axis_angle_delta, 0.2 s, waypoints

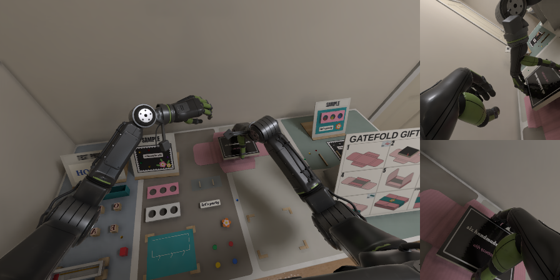R 549 -179 855, 1 5 -100, 100 7 2, 96, tips 15 -15 121, 21 106 124, 4 106 125, -13 105 121, -28 99 105. L 584 -47 980, 44 -46 -77, -7 84 -54, 20, tips 15 -30 124, 21 -64 125, 4 -65 125, -12 -65 121, -27 -67 109. Base. Head -7 49. Camera 101 -10 1424, 65 -8 -76, -12 -99 0

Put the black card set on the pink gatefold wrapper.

right position: 2.1 1.0 -1.1; rotation: 0.02 -0.51 -0.86 0.7; gripper: 9.2; thumb: -0.2 0.9 0.2; index: 0.0 -0.9 0.3; middle: 0.0 -0.4 0.1; ring: 0.0 -0.4 0.1; little: 0.0 0.2 -0.1
left position: 0.0 0.0 0.0; gripper: 2.0; thumb: 0.0 0.1 0.0; index: 0.0 0.0 0.0; middle: 0.0 0.0 0.0; ring: 0.0 0.0 0.0; little: 0.0 0.0 0.0
base: 0.0 0.0 0.0
